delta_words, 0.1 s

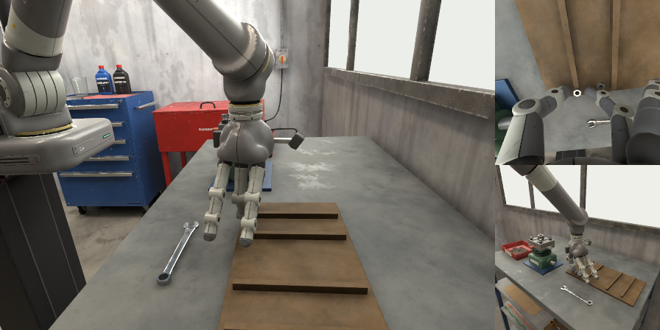R -8 272 501, 0 100 0, -29 0 -96, 25, tips 0 -25 175, 30 122 159, 0 23 178, -30 125 157. Camera 308, -2 35 94, 100 5 0

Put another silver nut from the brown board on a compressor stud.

R right 0 close 5t500503501i500502498m500496500r500500500
